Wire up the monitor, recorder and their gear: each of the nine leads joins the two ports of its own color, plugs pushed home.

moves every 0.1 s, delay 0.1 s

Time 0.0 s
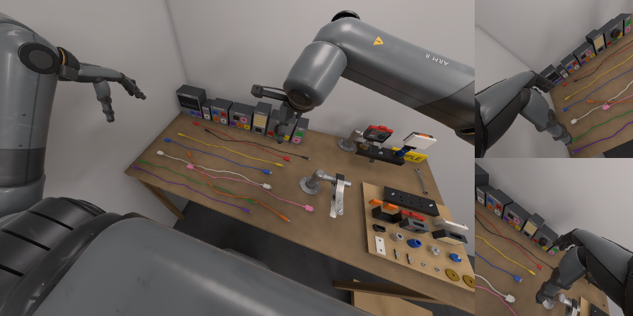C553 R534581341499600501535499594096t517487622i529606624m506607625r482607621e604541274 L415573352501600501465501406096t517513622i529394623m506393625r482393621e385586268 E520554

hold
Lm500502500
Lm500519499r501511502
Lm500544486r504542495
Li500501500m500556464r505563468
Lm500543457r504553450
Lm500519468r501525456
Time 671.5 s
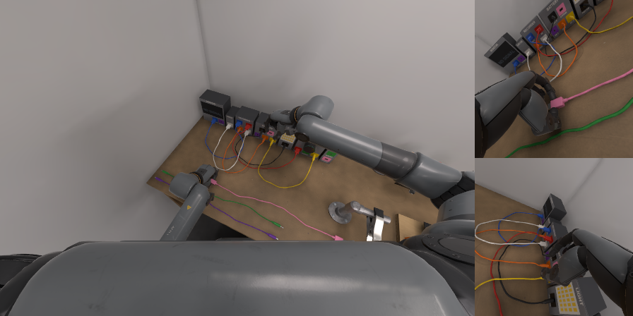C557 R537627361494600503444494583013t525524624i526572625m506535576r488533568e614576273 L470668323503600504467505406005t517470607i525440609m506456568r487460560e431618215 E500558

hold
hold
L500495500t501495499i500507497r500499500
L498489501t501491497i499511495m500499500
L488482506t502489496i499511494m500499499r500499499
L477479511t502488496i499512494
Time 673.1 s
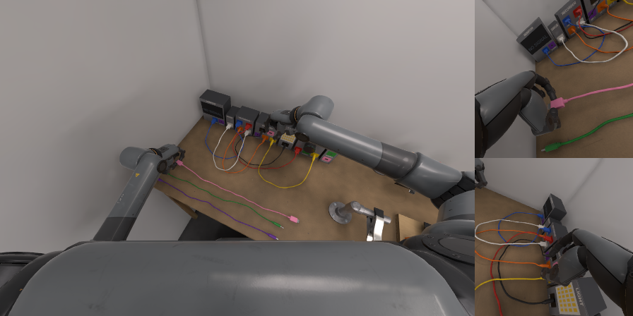C557 R537627361494600503444494583013t525524624i526572625m506535576r488533568e614576273 L431657342503600504467505406005t516470607i525441610m506455563r486457556e409614230 E500558

hold
L500500500
hold
hold
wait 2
R499501497502500498500 L500493500
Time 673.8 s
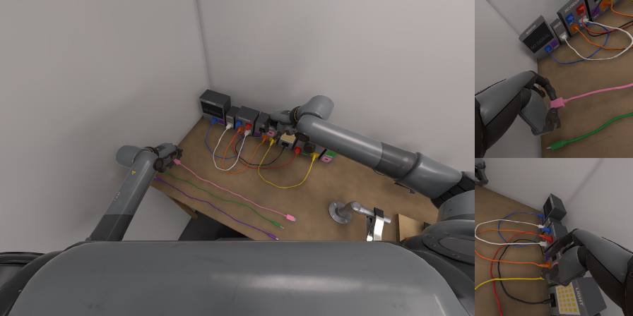C557 R537627361494600503444494583013t525524624i526572625m506535576r488533568e614576273 L429657343503600504467505406005t516470607i525441610m506455563r486457556e408613231 E500558

R498501494504499496500 L502484500500501500500
R496503488507497493500 L509474501500504500500
R494504482511496491500 L519470502500508500500
R492505478514495488500 L535480504500514500500
R492506476515494486500 L549493506500520500500
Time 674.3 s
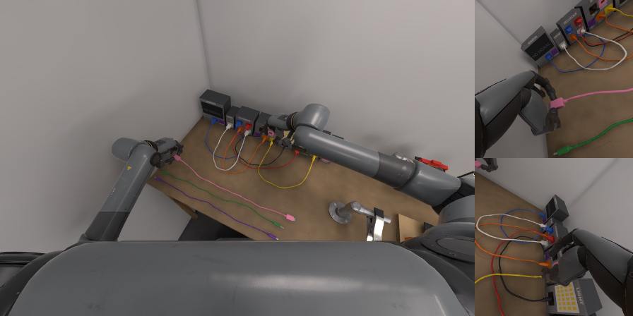C557 R536628357504599514441491580013t525524624i526572625m506535576r488533568e615578269 L433647344503600504461505408005t516470607i525441610m506455563r486457556e406612234 E500558

R491506475516494485500 L555500508500523500500
R491506475517494485500 L556502509499524500500
R491506475517494485500 L556502508499524500500e511501537
R492507476516494485500 L556502508500523499500
R493508479516494485500 L556502508500523499500
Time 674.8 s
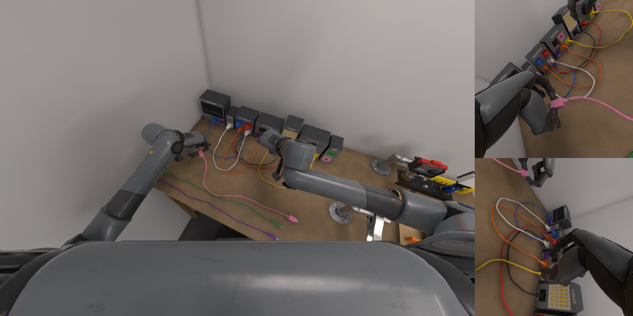C557 R532631344527585544429487569013t525524624i526572625m506535576r488533568e613587260 L463646347504600502427504432005t516470607i525441610m506455563r486457556e408612251 E500558

R493509482517494485500 L557501509500524499500
R493509488517494485500 L556501509500523500500
R493510493517494485500e493510498 L556501508500523500500
R494512499516494485500 L556500508500523499500
R495513504516493485500 L556500509500523499500
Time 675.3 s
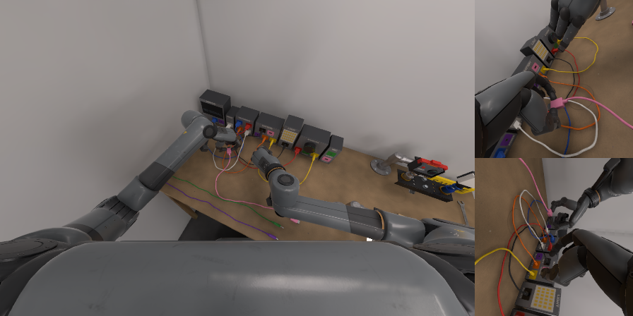C557 R528635337542557571419489557013t525524624i526572625m506535576r488533568e609595255 L494647352505600500405505471005t516470607i525441610m506455563r486457556e420609274 E500558

R496514510516493486500 L556500509500523499500
R496513514515494487500 L555499509500523499500t504488495i499513492
R497511513512496489500 L547499507500519499500e538472533
R498509510509497492500 L535499505500514500500e531475524
R499504506505498496500 L519499504500508500500
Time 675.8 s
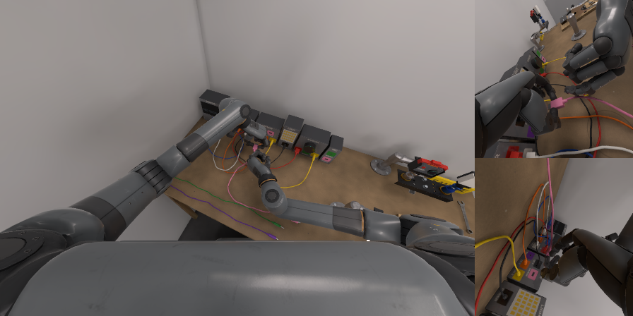C557 R526641342544523587411497546013t525524624i526572625m506535576r488533568e604599258 L524647356505600498401505513005t517470607i525441610m506455563r486457556e441597295 E500558

R499501502502499498500 L509499501500503499500
hold
L499500500501500500500
hold
L500500500500500500500
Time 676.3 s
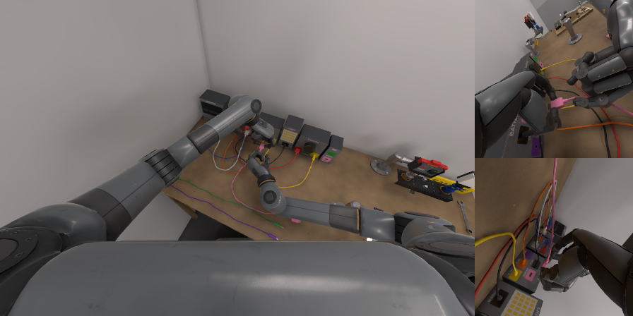C557 R525641344543517589410499544012t525524624i526572625m506535576r488533568e603600260 L530647357505600498402505521005t517470608i525441610m506455563r486457556e448593299 E500558

R500500501
R499500504501499500500
R498499509502498499500
R498500515503498499500
R500501518503498500500
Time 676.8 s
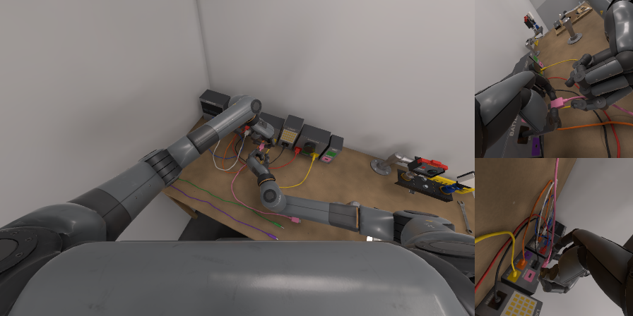C557 R525641346542515589410499543012t525524624i526572625m506535576r488533568e603599261 L530647357505600498402505521005t517470608i525441610m506455563r486457556e448593299 E500558

R501502512
R502501505
R501500501
hold
hold
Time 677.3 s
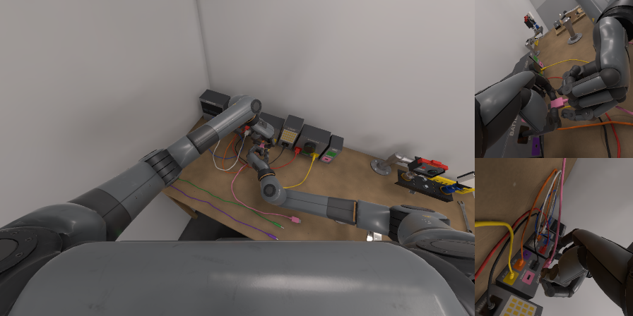C557 R525642351541513591409497541012t525524624i526572625m506535576r488533568e602599264 L530647357505600498402505521005t517470608i525441610m506455563r486457556e448593299 E500558

hold
Rt499512500i499489500
Ri498479493
Ri498479493
Rt500506500i498479491
Rt501512498i498480490
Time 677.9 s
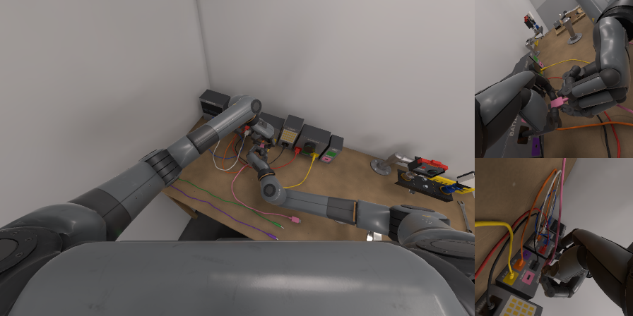C557 R525642351540513591409497541001t524530625i525561623m506535576r488533568e602599264 L530647357505600498402505521005t518470607i525441610m506455563r486457556e448593299 E500558

Rt502519496i498480490 L499500501
Rt503527493i498480490
Rt504533488i499481489
Rt504533487i499481489
hold
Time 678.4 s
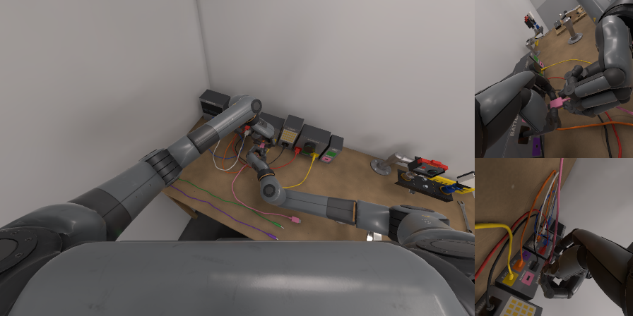C557 R525642351540513591409497541000t525536625i524556621m506535576r488533568e602599264 L530647357505600498402505520005t517470607i525441610m506455563r486457556e448593299 E500558

hold
Rt499490501i500502501
Rt499477500i501511500
Rt500475498i501510499
Rt500478498i501510499
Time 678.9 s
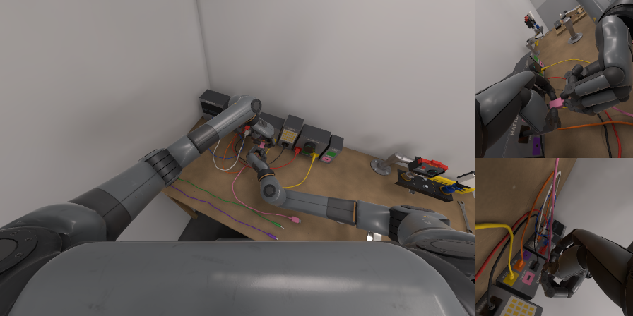C557 R525642351540513590409497541000t525533624i524556620m506535576r488533568e602599264 L530647357505600498402505520005t516470607i525441610m506455563r486457556e448593299 E500558

Rt500494499i501512499
Rt499505501i501513503
Rt499510502i500505504
Rt500508501i500497503
Ri499497503
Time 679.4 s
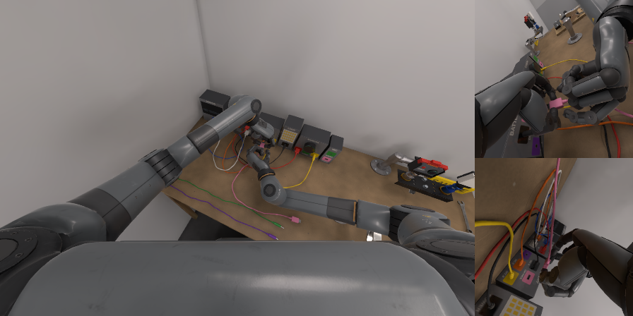C557 R525642351541513590409497541018t524520624i526574621m506535576r488533568e602599264 L530647357505600498402505521005t516470607i525441610m506455563r486457556e448593299 E500558

Rt500502500i500500502
Ri500502502
hold
R500500500
R501501502
R502502504
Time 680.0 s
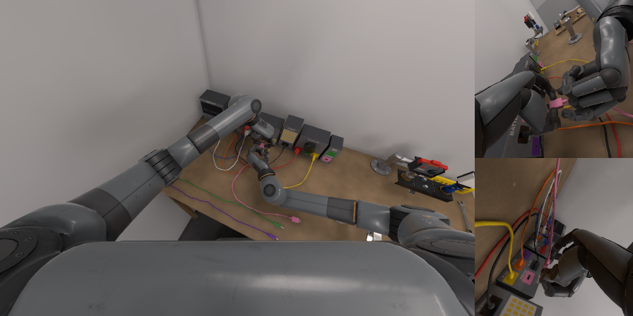C557 R525642351541513590409497541013t525524624i526572625m506535576r488533568e602599264 L530647357505600498402505521005t516470607i525441610m506455563r486457556e448593299 E500558

R502501504
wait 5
R500499501
hold
hold
Rt500507500i500496500
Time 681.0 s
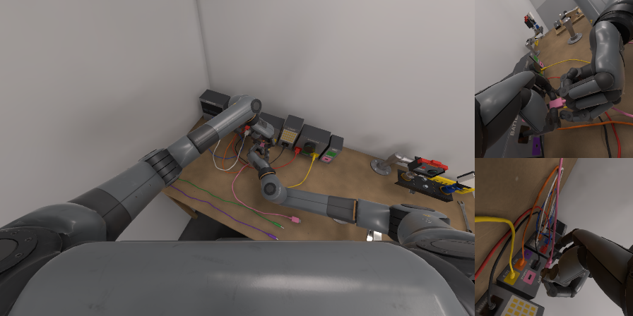C557 R526642353540513590409497541013t525524624i526572625m506535576r488533568e602599264 L530647357505600498402505521005t516470607i525441610m506455563r486457556e448593299 E500558

Rt499507500i499494499
Rt499508500i499493498
Rt499509499i499493498
Rt499509499i499493498
Ri499493498
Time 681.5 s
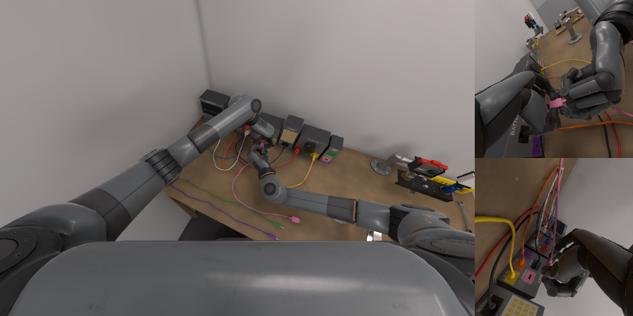C557 R526642353541513590409497541004t526530624i525565623m506535576r488533568e602599264 L530647357505600498402505521005t517470607i525441609m506455563r486457556e448593299 E500558

Rt499505500i500493498
Ri500493498
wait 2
Ri500497500
Ri499493498
hold
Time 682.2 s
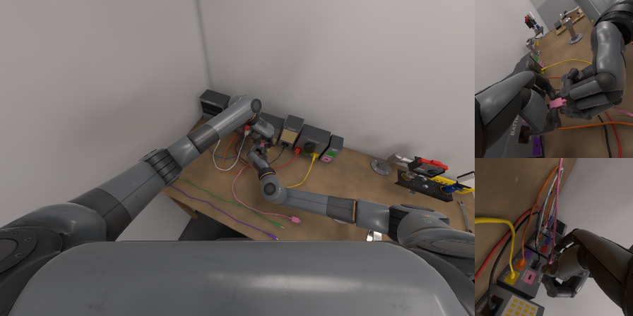C557 R526642353541513590409497541001t526531625i525563623m506535576r488533568e602599264 L530647357505600498402505520005t517470607i525441609m506455563r486457556e448593299 E500558

hold
Rt498507498
Rt496509498
Rt495510497
Rt496510497
Rt498506498
